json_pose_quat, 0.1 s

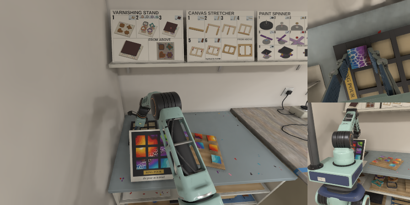R 649 205 920, 1 31 -95, 100 -3 0, 51. Base. Camera 9 127 1586, 85 -8 -52, -9 -100 0
{"arm": {"position": [0.649, 0.205, 0.920], "rotation": [0.108, -0.708, -0.690, -0.110], "gripper": 0.051}, "base": [0.000, 0.000, 0.000]}

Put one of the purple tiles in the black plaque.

{"arm": {"position": [0.649, 0.205, 0.919], "gripper": 0.041}}
